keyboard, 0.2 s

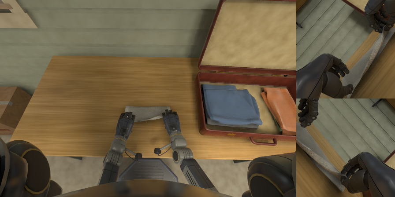R 100 716 296, 1 75 66, -30 -63 72, 0, tips 16 43 122, 22 58 126, 4 57 125, -12 52 122, -28 54 109. L -96 717 275, 0 75 66, -32 62 -71, 27, tips 15 -26 125, 21 -68 125, 4 -68 125, -13 -68 122, -28 -70 110. Base. Head 1 60. Camera 1560, 0 87 50, 100 0 0

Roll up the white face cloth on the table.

L> a1 r1 s6 x1
